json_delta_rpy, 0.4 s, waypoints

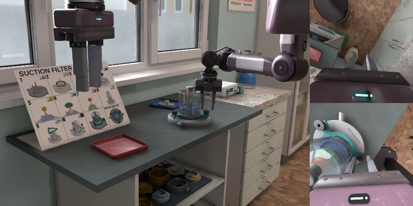R 363 -354 81, 0 1 -100, -99 -16 0, 32. L 400 496 334, 0 0 -100, 0 100 0, 30. Base. Camera 97 959 438, 35 -90 -25, -93 -36 1

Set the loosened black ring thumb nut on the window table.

{"right": {"position": {"x": -0.1, "y": -0.1, "z": -0.2}, "rotation": {"roll": -0.3, "pitch": -0.3, "yaw": -50.7}}, "left": {"position": {"x": 0.8, "y": 0.0, "z": -0.5}, "rotation": {"roll": -0.1, "pitch": 0.0, "yaw": 0.0}}, "base": {"forward": -0.1, "left": -0.2, "turn_left": 0.0}}
